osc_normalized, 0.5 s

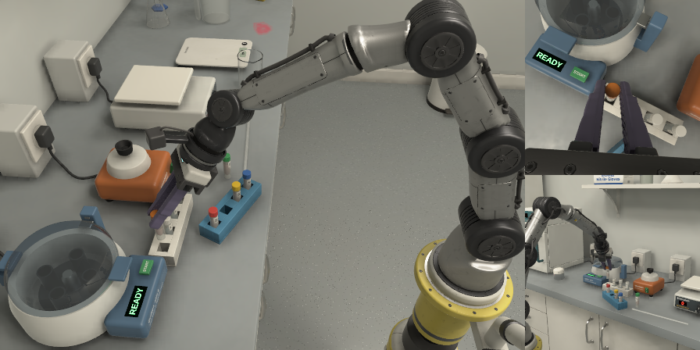R 562 31 120, 55 23 -81, 38 -92 0, 17. Camera 336 517 693, 7 -72 -69, -100 -9 0

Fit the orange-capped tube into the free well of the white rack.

[0.005, -0.007, -0.220, 0.000, 0.000, 0.000, 0.68]
